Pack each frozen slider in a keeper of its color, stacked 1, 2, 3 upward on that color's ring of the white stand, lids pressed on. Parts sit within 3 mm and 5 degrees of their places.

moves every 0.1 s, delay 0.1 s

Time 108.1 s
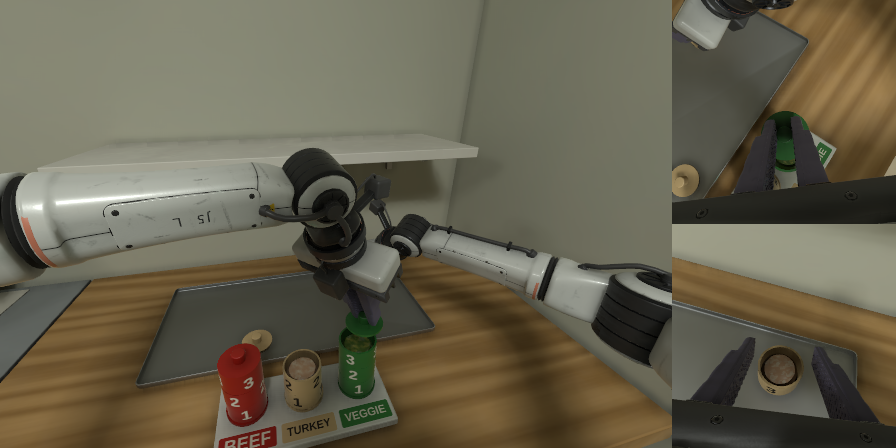C525 R516605412470564571592500539069e587559310 L514586339525590536582500442018e430525280

L494506492
L497506495
L499506499
L500507500
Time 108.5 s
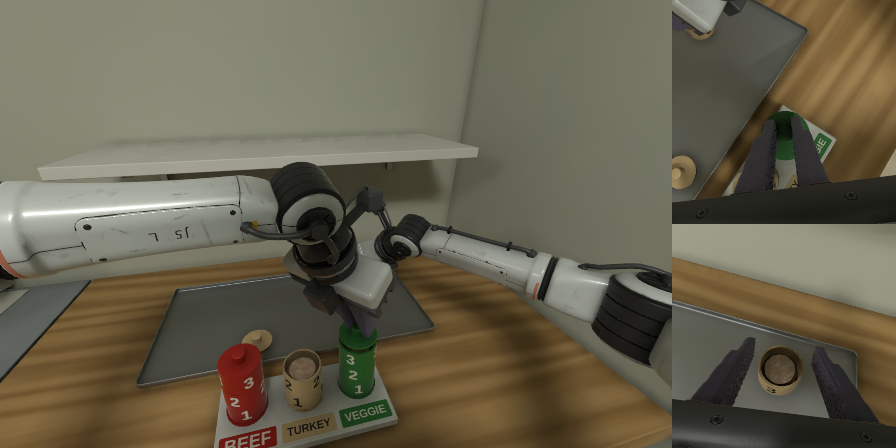C525 R516605412470564571592500539069e587559310 L512589337525590536582500442018e428526279

L500507500
L500508500
L499510500
L499514500
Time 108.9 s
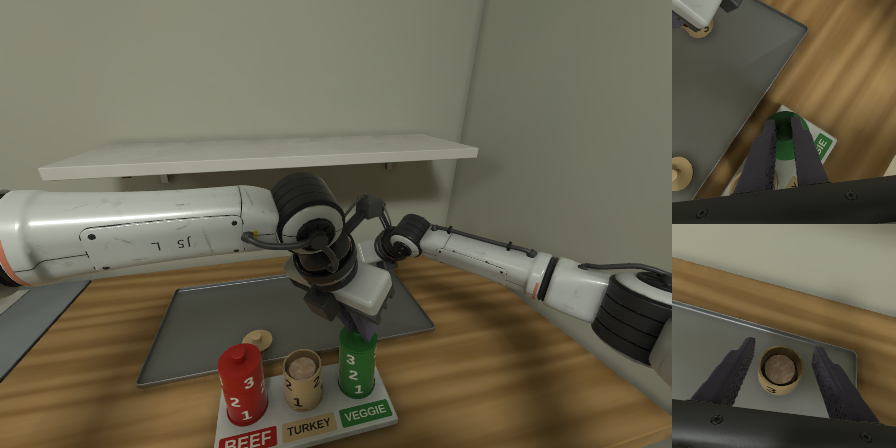C524 R516605413470564571592500539069e587559310 L513590337526589536582500442018e428527280

R500502501 L499518500
R500507502 L499520500
R500512502 L499521499
R500514502 L499522500
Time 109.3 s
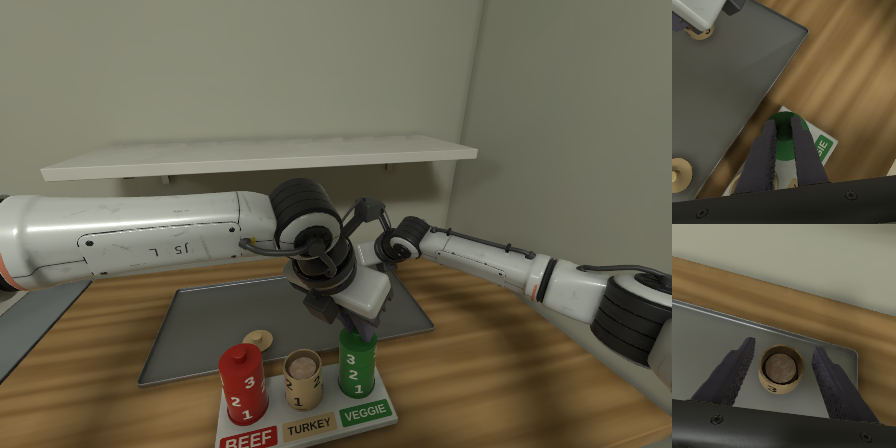C524 R516607413471564571592500539069e587560311 L513591338527589538582500442018e427527280

R499514502 L499521500
R500514502 L499516499
R500513502 L499511499
R500509502 L499507499
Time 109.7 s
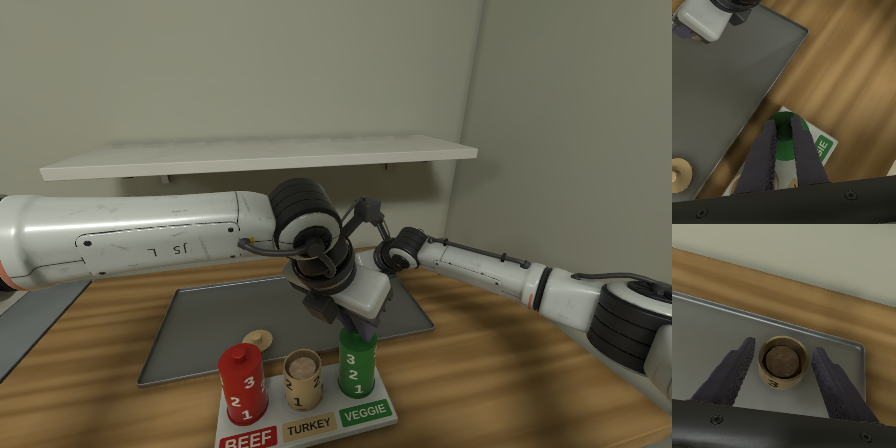C524 R516612413470564571592500539069e586562310 L513590337526589538582500442018e427527280

R500505501 L499504499
L500503499
R500501500
hold
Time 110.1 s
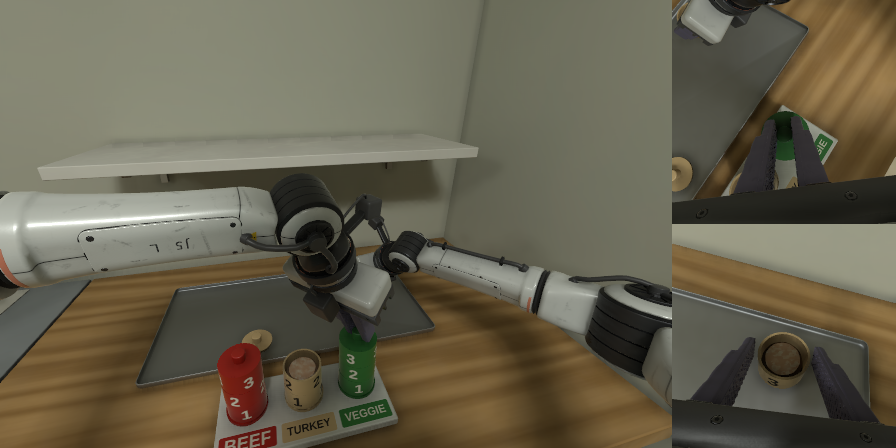C525 R516613413470564571592500539069e586563310 L513590337526589537582500442018e428527280

R500501500500501500487 L499503500499500500512
hold
hold
R500500500
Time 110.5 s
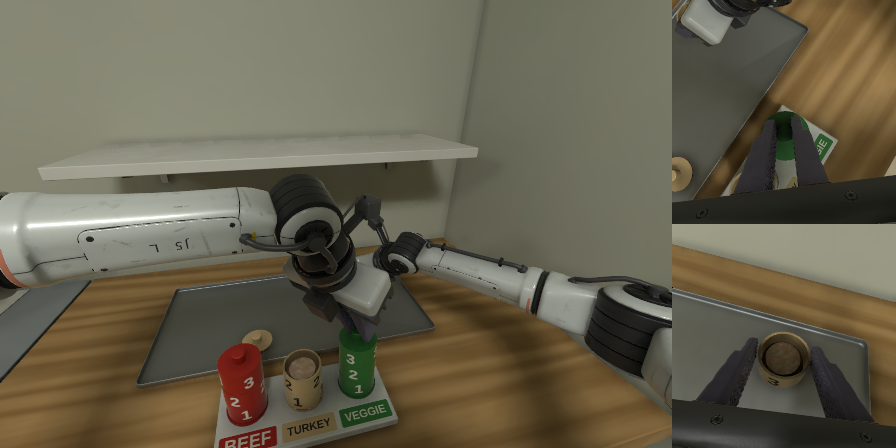C525 R516613413471564571593500538059e586563310 L513590337526589536582500442030e427527280

hold
hold
L499501499
L499491500e502490497
R500498500 L496480502e500488496
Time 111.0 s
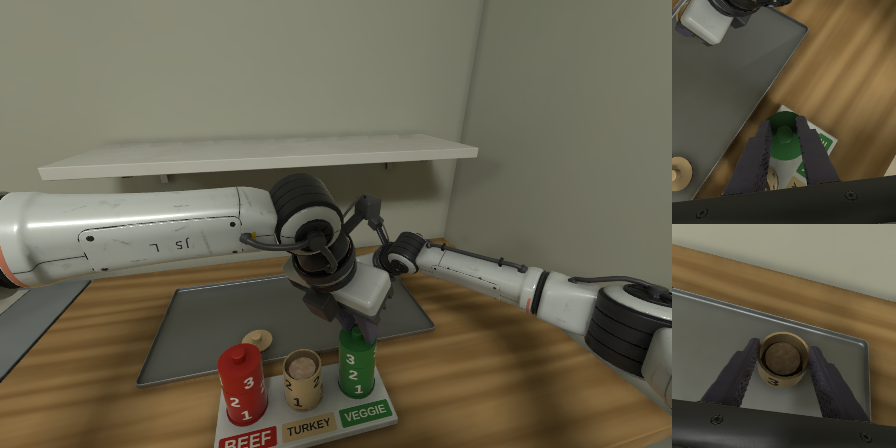C525 R516613413471564571593500538059e586563309 L512590337526590536582500442030e428525279

R499490496500498500500 L484479508
R496482490500497500500 L470488514500501500504
R490478479500494500500 L462502518500502500500
R486477467500490500500 L458515520
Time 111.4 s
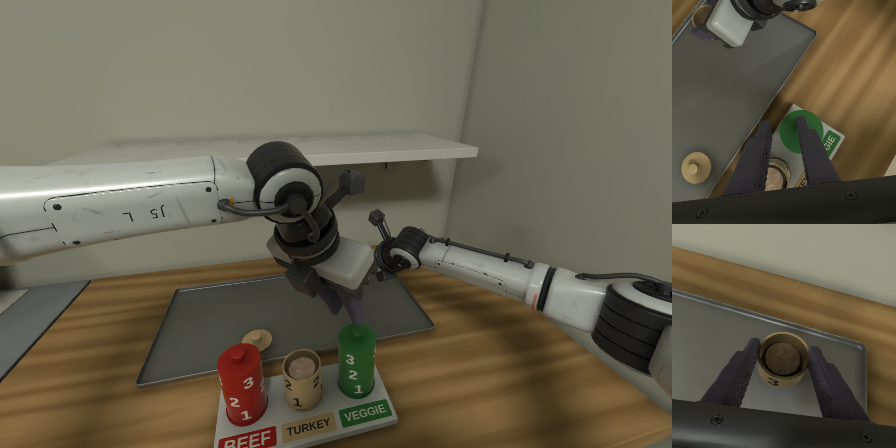C525 R515608409469564570591500541059e590560309 L503583341526590536581500441032e421525277

R484479458499487500500 L458523520500501500500
R482481454499486500500 L459525519
R480482452500486500500 L459527519500501501500
R480484450500485500500 L459527519500502501500
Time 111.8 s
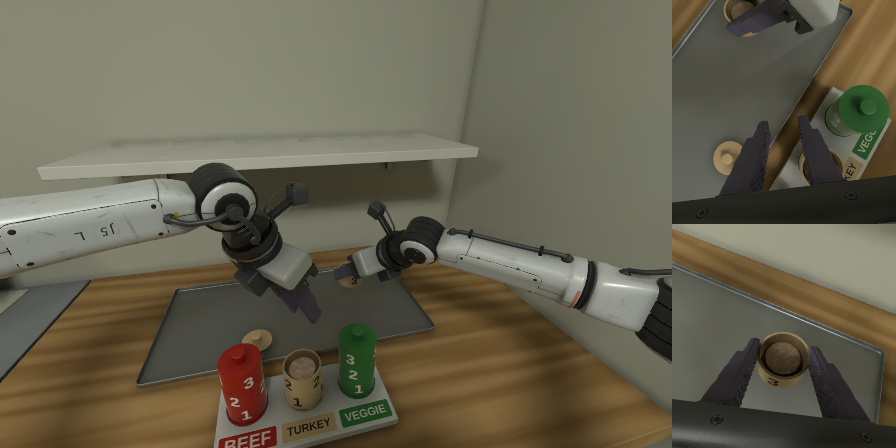C525 R507599391456564563582500557059e599557305 L485593350527590535580500440034e411534275

R480485450500485500500 L461525518
R480486450499485500500e513490493 L464522517
R480488449499484500500 L470517514500501500500
R480490448500484500500 L477511511
